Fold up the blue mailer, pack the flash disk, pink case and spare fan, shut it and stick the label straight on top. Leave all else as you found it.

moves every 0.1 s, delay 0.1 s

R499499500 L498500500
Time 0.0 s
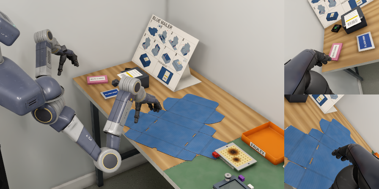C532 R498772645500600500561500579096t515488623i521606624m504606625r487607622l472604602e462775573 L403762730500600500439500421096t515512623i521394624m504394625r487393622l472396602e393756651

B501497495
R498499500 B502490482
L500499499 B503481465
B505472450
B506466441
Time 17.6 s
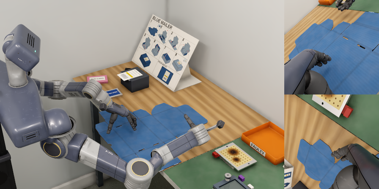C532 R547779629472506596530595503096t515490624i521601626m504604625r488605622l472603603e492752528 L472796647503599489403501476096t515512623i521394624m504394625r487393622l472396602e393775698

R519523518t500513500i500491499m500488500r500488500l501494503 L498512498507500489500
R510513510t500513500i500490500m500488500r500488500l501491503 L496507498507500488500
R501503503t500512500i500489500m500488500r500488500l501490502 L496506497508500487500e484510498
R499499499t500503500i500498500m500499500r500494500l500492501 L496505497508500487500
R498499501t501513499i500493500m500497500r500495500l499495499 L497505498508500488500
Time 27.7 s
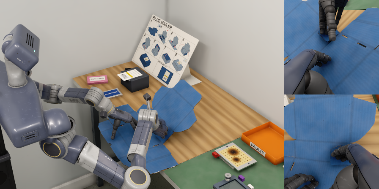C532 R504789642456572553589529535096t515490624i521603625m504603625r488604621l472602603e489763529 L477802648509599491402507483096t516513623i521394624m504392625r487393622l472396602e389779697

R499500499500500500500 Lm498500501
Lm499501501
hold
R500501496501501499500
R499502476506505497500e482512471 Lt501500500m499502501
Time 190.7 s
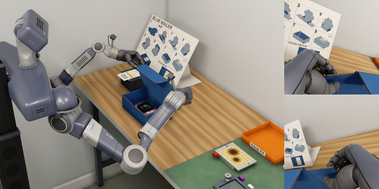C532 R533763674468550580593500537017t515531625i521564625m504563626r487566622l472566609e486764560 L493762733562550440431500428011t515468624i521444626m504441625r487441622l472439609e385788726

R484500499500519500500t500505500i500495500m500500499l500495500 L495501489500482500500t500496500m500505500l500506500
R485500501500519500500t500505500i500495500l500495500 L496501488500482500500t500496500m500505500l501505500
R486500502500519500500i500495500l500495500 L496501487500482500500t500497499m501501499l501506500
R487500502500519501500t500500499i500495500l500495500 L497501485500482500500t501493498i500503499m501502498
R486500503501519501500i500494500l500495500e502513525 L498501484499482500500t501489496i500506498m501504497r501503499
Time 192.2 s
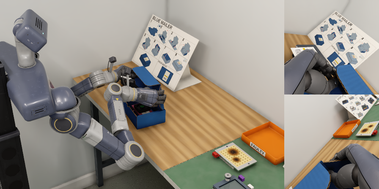C532 R515763678551536578584500446000t513547621i521559626m504565626r487570622l472555609e483780586 L490764716592537515516500401002t517461624i521442627m504445625r487441621l472451609e395799703

Lt498494498
R495506507 L502504495499505501500
R486507504499503502500 L496505494500513501500e482507501
R476507500499508502500 L488507493500519501500
R470507498499509501500e491509526 L486508490500515500500
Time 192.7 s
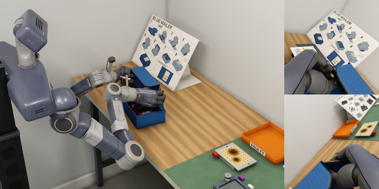C532 R512764677554536576581500442000t513547621i521559626m505565626r487571622l472555609e482781590 L488765716593537507507500400003t517461624i523442628m503446625r487441621l472451609e387802703

R470507497499509501500t504503499m500492497r500495498e485514525 L487511488500508498500i497517494m501503499
R476511497500506501500e481519516 L489516487500504497500
R482515498501501500500t504504499m500493498r500496499e478522503 L490519489500503497500
R486520498501499500500e476524494 L492520491500502497500
R487525498501500500500r500497499e472524490 L494521493499501497500
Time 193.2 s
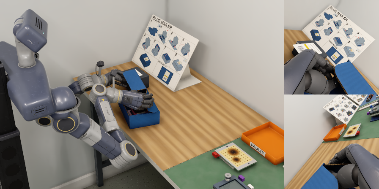C532 R501766673563532571575500433000t513547622i521558626m505565626r488572622l472555609e472791594 L480770713595531500500501400002t519461624i521441628m504446625r487441621l472451609e372808690

R488526499501500500500e470524490 L495520496499501497500t495495498
R489525499501501500500e469522490 L496518498499502498500
R491524499501501499500e471519488 L498513498
R493521499501500499500e475514487 L500509498500501501500i499515494m500500501
R494516501e484509492
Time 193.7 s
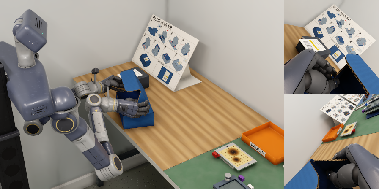C532 R497774669567525570573499431000t516546622i521558626m505565626r488572622l472555609e458801587 L477775713597525500500500400001t518462624i521445627m504448624r487441621l472451609e364809679

Rr500498500e493504498 Lm500502499
hold
R496510503 L502506498
R497509503 L502505498t494492497
R501503502 L503498498
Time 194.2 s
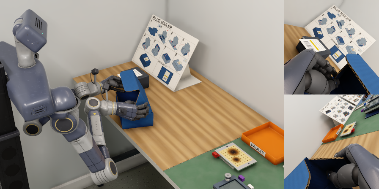C532 R497775669567523571573499431001t516546622i521559626m505565626r488572622l472555609e456802587 L477775713597525500500500400000t518463624i521446626m504449624r487441621l472451609e364809679

R506496500498499503500 L505491499500500502500
R511495502498499503500 L508490500500499502500
R515497505498498503500t502507497 L510491500500499503500
R520498508497497502500e514492501 L512494500500500503500t496492497i499514494
R523499509497496502500r500498499e516491500 L513495500500499503500
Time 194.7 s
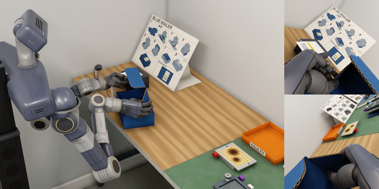C532 R504772671564528572575500434000t515545622i521557626m504563626r488570622l472555609e461799588 L481771714596528502503500400001t516463624i521446626m504449624r487441621l472451609e374808691

R525499510498496502500e514491499 L514497500500498503500i499513495
R526499512498495502500e513491500 L513498500501498503500
R525499512498495501500e513491500 L512499500501498503500m500500501
R524500512498495501500e513491501 L511499499500498503500
R522500512497495502500m500498499e513490502 L511500498500498503500
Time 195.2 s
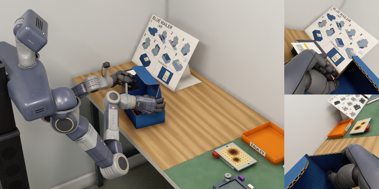C532 R518772677556533576580500440000t515545622i521557626m504562625r488569621l472555609e468795588 L487770715594533508509500400002t516464624i521446626m504449625r487441621l472451609e384804700

R520500512497496502500e513490503 L511500498500498503500
R516500511497496501500e511491503 L509500498500499503500
R512500509498497501500e509492503 L507500498500500503500
R505500505 L504500498501500502500
R500500502499499500500 L502500497501501501500
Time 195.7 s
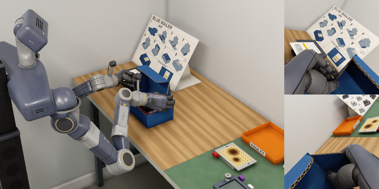C532 R526772681551536578583501445000t515546622i521558626m504562625r488569621l472555609e473791588 L491769716592537512513499401003t516465624i521446626m504449625r487441621l472451609e390801702

L502501497
hold
R498500501499499500500 L501501498500502501500
R502500499498492501500 L498500503500505502500
R505499498498484501500 L496498507500509503500
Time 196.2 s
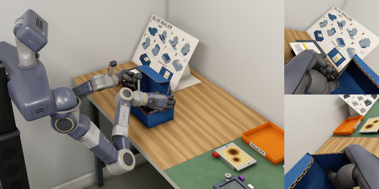C532 R527772681546538580586500450000t515546622i521558626m504562625r488569621l472555609e473790586 L490769717592538510511499401002t516465624i521447626m504449625r487441621l472451609e390801703

R505499497498481500500 L496497508501510502500
R504499498498482500500e503494474 L497498509501510502500e488500508
R504499499499483500500e507489476 L497499509500510502500
R504499499499483500500t503507497 L498498509500509502500t498490497m500501499
R504499499498484501500 L498498509501509502500
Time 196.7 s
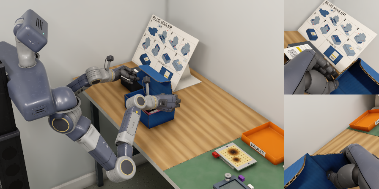C532 R529772681520540590598500479000t515546622i521558626m504562625r488569621l472555609e474788575 L489769721591541495495500400001t515464624i521448626m504449625r487441621l472451609e385802705

R504499500498485501500 L499497509501508502500
R504499500499485500500 L499498509500508501500
R504499500499486500500 L499498508500508501500
R503499500499487500500e515470485 L499498508501507501500
R503499501499488500500 L500498507501506501500
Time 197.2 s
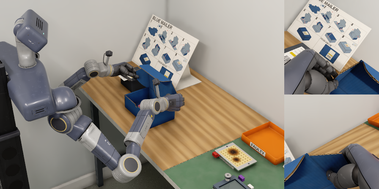C532 R530772681491543590600500510000t516545622i521557626m504562625r488569621l472555609e482774562 L489768725588544481479500402000t514463624i521449626m504449624r487441621l472451609e381800710

R502499501499490500500 L500498506500505501500
R501499500499492500500 L500498505500504501500
R500498500 L499498503
hold
R499499500 Lt500491497i499512495m500503499
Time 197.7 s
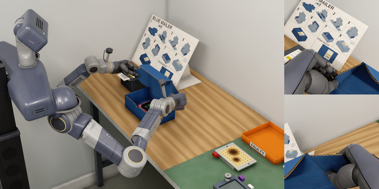C532 R531771681481544588598500521000t516545622i521557626m504562625r488569621l472555609e486765559 L489768728586546476473500404000t514463624i521449625m504448625r487441621l472451609e380799712

hold
Rt502506498i500493498m500499500 Lt500493498i498509497m500502499
Rt501502499i500498499 Lt500497499i498502499m500500499
Rt500499500i500501500m500501500r500501500l500501500 Lt499500500i500499500m500499500r500499500l500499500
R498499500500499500500t500498500i500502500m500502500r500502500l500503500 Lt500502500i501497500m500497500r500497500l500497500
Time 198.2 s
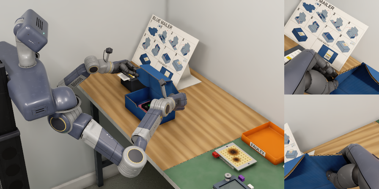C532 R531772681481544588598500521001t516544622i521558626m504562625r488569621l472555609e486765559 L489767727586545476473500404001t514464624i521448626m504448624r487441621l472451609e381799712

Rt500497500i500503500m500504500r500504500 Lt500503500i500495500m500496500r500496500l500496500
Rt500496500i500504500m500504500r500505500 Lt500504500i500494500m500495500r500495500l500495500
Rt500485502i500510500m500509500r500510500l501516500 L499500500t501511500i500483500m500488500r500489501l499486500
Rt500484502m500506500r500507501l501518499 Lt501509500i500487500m500487501l500483501
Rm500502500r500502501l501512499 Lt501505500r500496500
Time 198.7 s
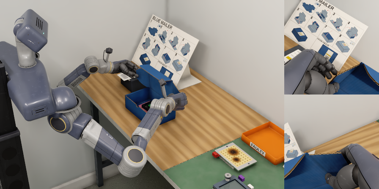C532 R531771681480544588598500522019t515534623i521567626m504570626r488578621l472566610e486765559 L489767727586545476473500404020t514472624i522436626m504438624r487431621l471439609e380799712

Rt500493501r500497500l500503500 Li499498500r500502500l501493500
Rr500494500
Rr500494500 Lm500499500
R500498499t500499500r500495500 L499499500
R504494494499498500500e504487495 L501496500500502500500
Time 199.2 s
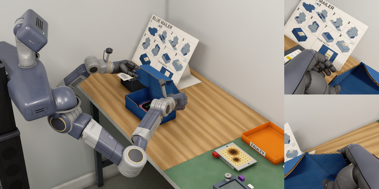C532 R531771681480544588598500522031t515524625i521570626m504570625r488572622l472573609e486765559 L489768727586545476473500404029t515475624i521431626m504431625r487431622l472429609e380799712

R509490490498495499500e507477493 L503493499500504500500
R511487488498494499500e505481494 L503492499500504501500
R510486488497494499500e504488499 L503493499500504501500
R508484490497493499500e504491502 L503492499501504501500
R506483493497493499500 L503492500501503500500
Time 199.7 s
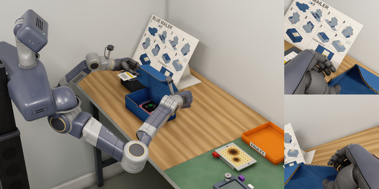C532 R537765675472548583595500532032t515524625i521570626m504570625r488571622l472573609e488756557 L491764727583547470466500406029t515475624i521431626m504431625r487431622l472429609e383796717

R503489496498495499500 L501495500500502500500
hold
hold
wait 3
L499500500
R498499501 L499501501
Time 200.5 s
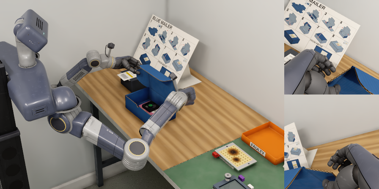C532 R538762674468550581593500537032t515524625i521570626m504570625r488571622l472573609e489755557 L492763727583547469464500407029t515475624i521431626m504431625r487431622l472429609e384795718

hold
hold
hold
R497500500500501500500t500505500i500493500m500495500r500495500l500495500 L497500497500498500500t500495500i500506500m500505500r500505500l500505500
R495500499500502500500 L496500495500496500500
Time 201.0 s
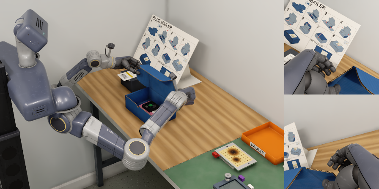C532 R537762675469550581593500536031t515524625i521570626m504570625r488571622l472573609e489755558 L492763727583547469465500406029t515475624i521431626m504431625r487431622l472429609e383795718

R494500499500502500500t500505500i500493500m500495500r500495500l500495500 L496500495500495500500i500507500m500505500r500505500l500505500
R495500499500502500500t500505500i500493500m500495500r500495500l500495500 L496500495500495500500t500496500i500507500m500505500r500505500l500505500
Rt500504500i500493500m500495500r500495500l500495500 Li500507499m500505500r500505500l500505500
Rt500505500i500492499m500494500r500495500l500494500 Lt500496500i500507499m500505500r500505500l500505500
Rt500505500i500492499m500494500r500495500l500494500 Lt500496500i500501500m500505500r500505500l500505500
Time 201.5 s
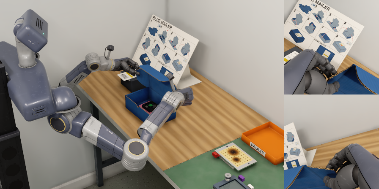C532 R536763674471550582594500534011t516532625i521556626m504560626r488561622l472563609e489754556 L491764725585547475472500404011t515468624i521443625m504441625r487441622l472439609e384796716

Rt499505500i500494500m500494500r500495500l500494500 Lt500496500i500499500m500505500r500505500l501505500
Rt499505500i500496500m500494500r500495500l501494500 Lt500496500m500505500r500505500l501505500
Rt500505500m500494500r500495500l501494500 Lt500496500m500505500r500505500l500505500
Rt500503499i500496499m500499499r500492500l500493500 Lt500496500m500504500
Rt501509497i499494498m500499499r500497499l500494500 Lt500499500m500501499r500503500l500503500
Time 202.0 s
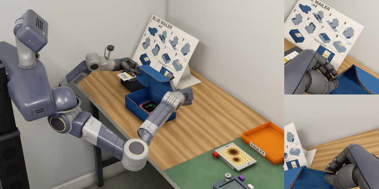C532 R536763674471550581594500534001t515536625i521551626m504553626r487554622l472553610e489754556 L491764725585547475471500404003t515463625i521443625m504447626r487448622l472446609e384796716

Rt502515494i499492497m500498498r500498499 Lt500495498i500503499m500502498
Rt502517493r500497499 Lt501489496i500506498m501504498
Rt502516494r500498499 Lt501486495i500507498m501505498r501503499
Rt502515495i499492497r501497499
R498499499500501500500 Lm500506497l500501500
R496500498500505500500 L498500499500499500500
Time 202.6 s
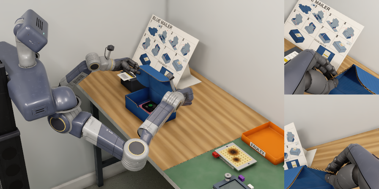C532 R536763674471550581594500534000t515537624i521550626m504553625r487554622l472549609e489754556 L491764725584547475471500404000t516461624i521446625m504447626r487450622l472448609e384796716

R493501497501510500500 L498500498
R491501497501511500500e498490491 L498500497500499499500
R491501498500511501500e499496496 L498500498500498499500
R492501499501512501500e498508500 L499499499499498500500
R492501499501512500500
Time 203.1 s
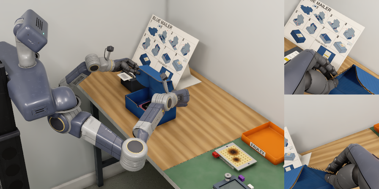C532 R533763673486549586599500516000t515538624i520550626m504553625r488554622l472549609e487752552 L490764725586547478474501403000t516461624i521446625m504447625r487450622l472449609e385797715

R491501500501513500500
R490501500500514500500 L499499499
R490500501500514501500
R490500502501514501500
R490501502501514500500e502515519 L499499499500500500500
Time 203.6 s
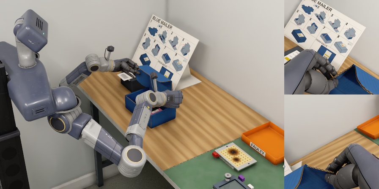C532 R530763673508548587600500490000t515538624i520550626m504553625r488554622l472549609e486765558 L490764724585547478475500403000t515461624i521446625m504447625r487450622l472449609e385797715

R489501503500514500500e504510521
R489501504500513500500e504509523 L499500498500499499500
R489501504501512500500e503508524 L499500497
R488502505502511500500t501514495i500492497r500496498e503507523 L499501494499498499500
R488502506502510500500 L499501492499497498500
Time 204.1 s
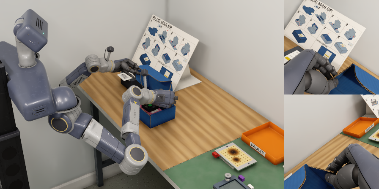C532 R526764674531546583594500465000t515538624i520551626m504553625r488554622l472549609e487770569 L490764724586546480477501403000t516461624i521445625m504447625r488450622l472449609e385797714

R488502506501510499500 L500501491499496498500
R489502507501509499500 L501501491499496498500
R490502508502506500500 L501502489499494498500
R490502508502503500500 L502503487499492498500
R491502507501502499500 L503503486499491498500t499488496i499507498
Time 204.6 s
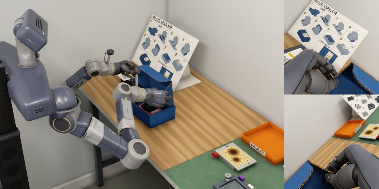C532 R522764676545542579587500451000t515539624i521553626m504553625r487551621l472549609e488772580 L490764721590543490488501401001t516461624i521444625m504446626r488451622l472449609e387799709

R492502508501502499500 L504503486499491498500i499507497m501506498e512498497
R492502509501501499500 L505502487499491498500
R493502509501499499500t499512495e501499508 L506502488500492498500
R493502509502498500500e501499505 L506502489500493498500
R493501510 L506502489500493497500
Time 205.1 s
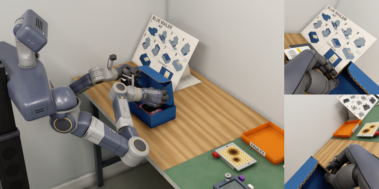C532 R520765678550539578584500446001t517539624i521556627m504553625r488550620l472549609e488773583 L492765718592540506507501400002t517461624i521443625m504445626r488451621l472449609e393798708

R494501509500497500500 L505501491
L504501494499501499500t497488496i500509497
hold
Rt497512496i499485495
R495501505500496500500
